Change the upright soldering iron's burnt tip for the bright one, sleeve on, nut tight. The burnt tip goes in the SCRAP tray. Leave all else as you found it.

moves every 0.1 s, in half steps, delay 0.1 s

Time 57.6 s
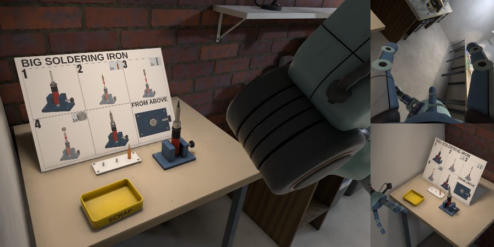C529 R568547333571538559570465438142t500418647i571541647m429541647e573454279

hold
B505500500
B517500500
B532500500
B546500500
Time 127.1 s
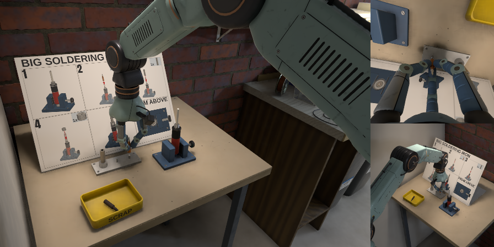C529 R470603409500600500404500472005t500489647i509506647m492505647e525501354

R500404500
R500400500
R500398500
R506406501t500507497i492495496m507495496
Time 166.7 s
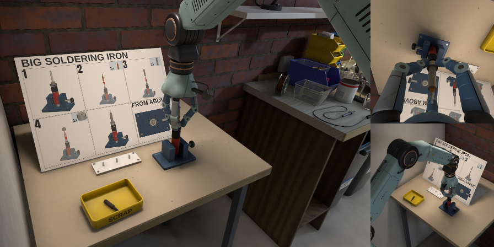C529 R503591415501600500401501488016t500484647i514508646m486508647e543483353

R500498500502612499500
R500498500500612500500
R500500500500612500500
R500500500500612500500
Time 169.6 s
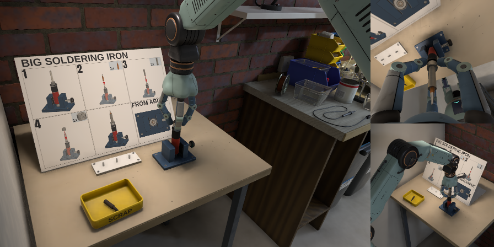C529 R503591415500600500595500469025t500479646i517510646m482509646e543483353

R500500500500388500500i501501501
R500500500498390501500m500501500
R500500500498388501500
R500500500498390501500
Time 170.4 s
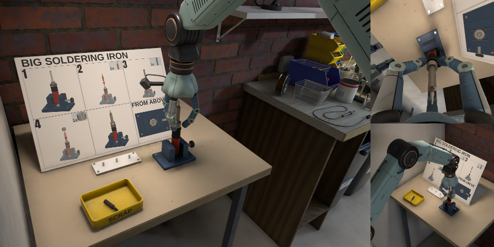C529 R503591415500600500513500599029t500478646i519512647m481511647e543483353

R500500500498390501500
R500500500498388501500
R500500500500386500500
R500500500500386500500
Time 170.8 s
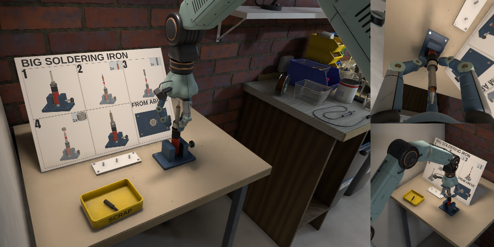C529 R503591415500600499436500576029t500478646i519512647m481511647e543483353

R500500500500388500500
R500500500500388500500
R500500500500390500500
R500500500500390500500
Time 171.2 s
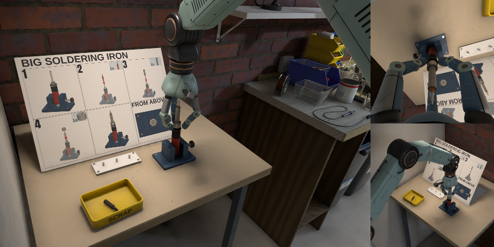C529 R503591415500600500401500514029t500478646i519512647m481511647e543483353

R500500500500388500500
R500500500500390500500
R500500500498388501500
R500500500498388501500
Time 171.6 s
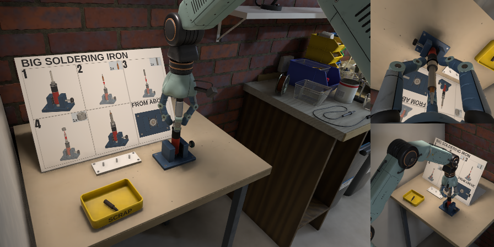C529 R503591415501600500430501428029t500478646i519512647m481511647e543483353

R500500500500390500500
R500500500501390502500
R500500500501394502500
R500500500500436500500
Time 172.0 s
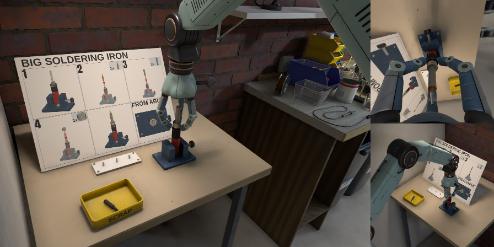C529 R503591415500600501505501400029t500478646i519512647m481511647e543482352

R500500500500476500500
hold
R502500499500500500500
Rt500504501i496497500m505497500
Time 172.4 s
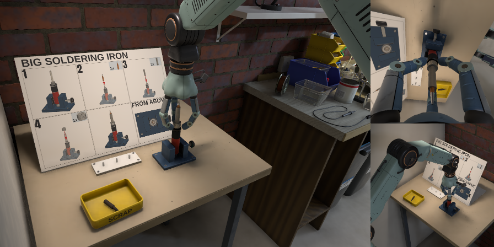C529 R503591415500600501524501403029t500478646i519512647m481511647e543482352

R500500500500502500500
R500500500500506500500t500505500i496497500
R500500500500510500500t500506500i495497500m505497500
R500500500500514500500t500501500i495497500m501500500
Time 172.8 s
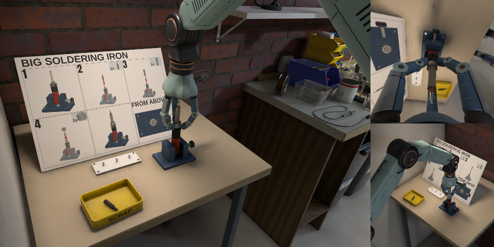C529 R503591415500600501522501403021t500482647i516509647m484509647e543482352

R500500500500522500500t500503498i497498498m504498498
R500500500500536500500t500507496i492495495m509494495
R500500500500564500500t500509496i490495494m511493494
R500500500499590498500
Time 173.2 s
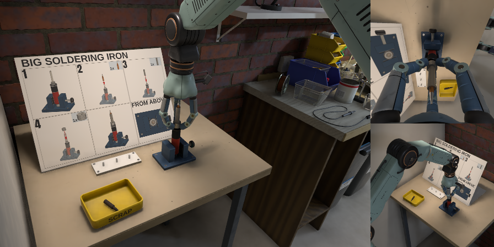C529 R503591415500600501505501400018t500483647i515508647m485509647e544482352

R500500500499600498500i489496494m510492494
R500500500500602500500t500509496i488495494m511491493
R500500500502604499500t500510495i486495493m512490492
R500498500502604499500t500511495
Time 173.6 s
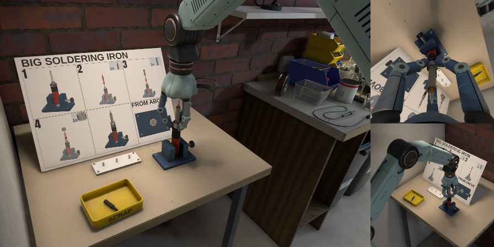C529 R503591415500600500432500427017t500484646i514507646m486509646e543483352

R500498500500606500500
R500500500500604500500
R501500502500604500500
R500498500500602500500
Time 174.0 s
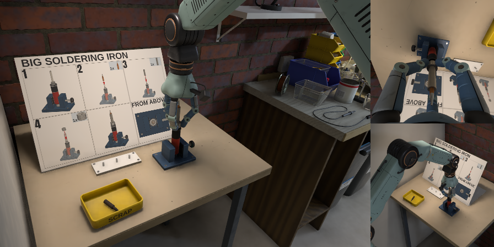C529 R503591415501600500400501496016t500484646i514508646m486509646e543483353

R500498500500602500500
R500498500500604500500
R500500500500602500500
R500500500500604500500
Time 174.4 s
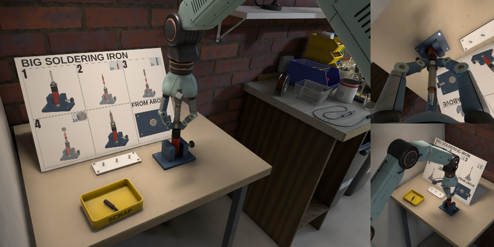C529 R503591415500600500425500566016t500484646i514508646m486509646e543483353

R500498500500602500500i485495492m512489492
R500498500500604500500
R500500500500604500500
R502498499500604500500
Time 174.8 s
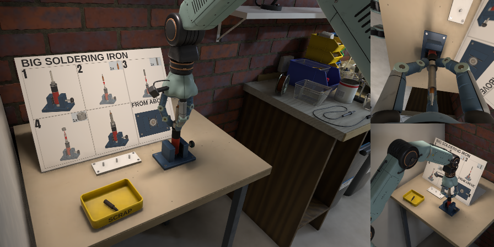C529 R503591415500600500482500598016t500484646i514508646m486508646e543483353

R502498499499604498500
R500498500499602498500
R500498500502592499500t500509496i486497494m509489494
R500500500502578499500t500510495i484498493m510486493
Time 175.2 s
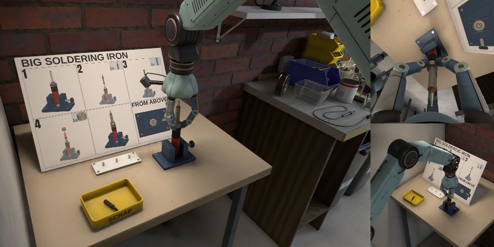C529 R503591415500600499563501578016t500484646i515505646m488510646e543483353

R500500500500564500500i483500493m509484493
R502498499500550500500i483503493
R502498499500528500500i484504494m507481492
hold
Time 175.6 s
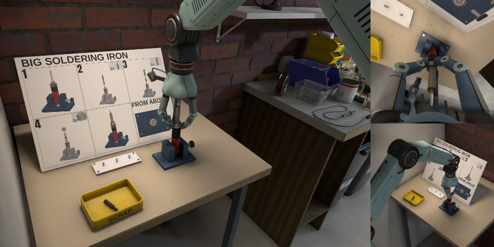C529 R503591415499600500588501547016t500484646i515503645m488512646e543483353

hold
hold
R500500500500524500500
R500500500500546500500
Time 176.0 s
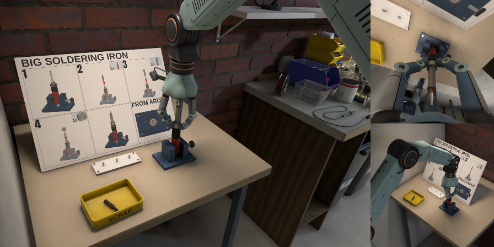C529 R503591415500600500590501544016t500483646i513508646m486507646e544483353

R500500500500554500500
R500500500500558500500
R502500499502564499500i484499493m512488492
R502500499502570499500i484498493m514492493
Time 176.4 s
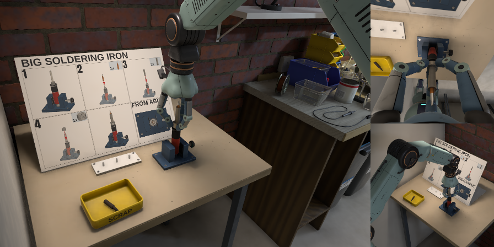C529 R503591415499600500600501508017t500484646i514508646m483504646e544483353

R500500500500562500500i486494493m514494493
R502500499500550500500m514497494
R503500500500530500500
hold
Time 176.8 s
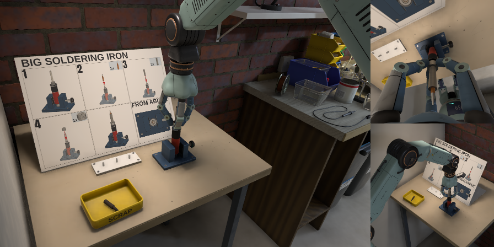C529 R503591415499600501594501465016t500484646i515508647m485504646e543482352

hold
Rt500507497i488496494m510496495
R503500500500494500500t500503499i495499498m504498498
R503500500500474500500t500499500i501501500m499500500
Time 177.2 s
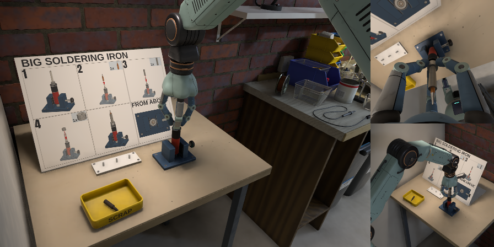C529 R503591415499600501592501460017t500484646i515507646m485505646e544482352

R503500500500452500500t500497500i503502500m498501500
R502502499500424500500t500496500i504503500m497503500
R500502500500400500500
R500500500500390500500m497502500
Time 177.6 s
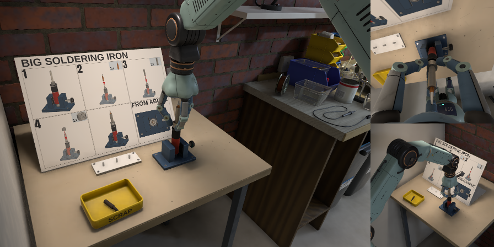C529 R503591415499600500600501492022t500481646i518509646m482506646e544482352

R500500500500392500500t500499500i501501500m499503500
R500500500500390500500t500499500i500501500
R500500500500388500500t500499500m500503500
R500500500498388501500t500499500
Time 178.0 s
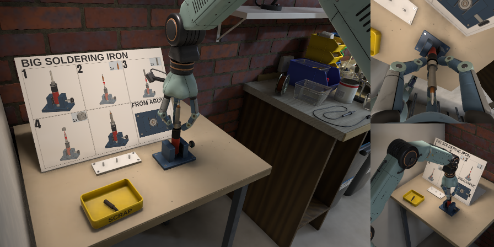C529 R503591415500600500566500575028t500479646i520511647m481509646e544482352

R500500500498398501500t500499500
R500500500500436500500
hold
hold
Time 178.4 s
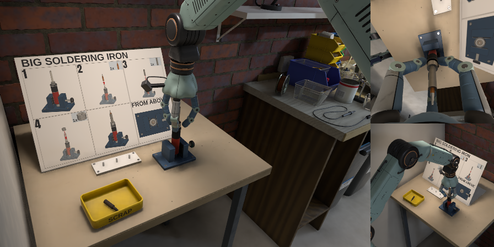C529 R503591415500600500512500599029t500478646i520511647m480511646e543483353

R500500500500500500500
hold
Rt500505500i495498500m504498500
R500500500500502500500
R500500500500506500500t500505500m504498500
R500500500500510500500t500505500i495497500m504498500
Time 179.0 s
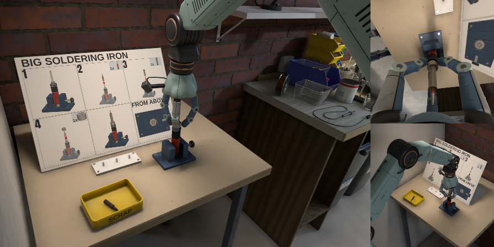C529 R503591415500600500512500599023t500481647i517510647m483510647e543483353

R500500500500514500500t500505500i499500500m504498500
R501500502500522500500t500501500i499499500m501500500
R501500502500532500500t500504497i493496496m505497497
R498500501500542500500t500508496i488494494m509494495
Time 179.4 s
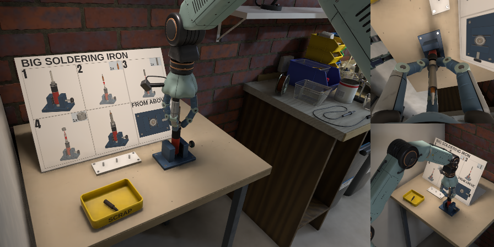C529 R503591415500600500524500597019t500484647i516509648m485509647e544483353

R498500501500550500500
R500500500500562500500i488496495
R500500500500568500500i488497495m508493495
R500500500500562500500i488499495m506491495
